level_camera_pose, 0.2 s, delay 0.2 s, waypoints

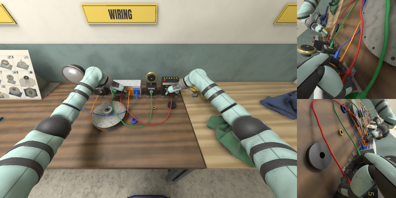R 142 436 481, -1 93 37, -100 0 -3, 0, tips 15 29 90, 17 44 91, 5 37 53. L -177 438 499, 1 93 37, -100 -1 3, 0, tips 17 -32 89, 16 -49 92, 5 -38 53. Base. Head 0 31. Camera 466, 0 70 71, 100 0 0
R535609370499593537400500497000t500500500i500500500m500500500 L456609375501593537400499503000t500500500i500500500m500500500 B500500500 E500500

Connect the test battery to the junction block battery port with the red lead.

R536609371499593538400500496000t502520488i503484487 L456609375501593537400500503000t503474478i507528473 B501500500 E499500
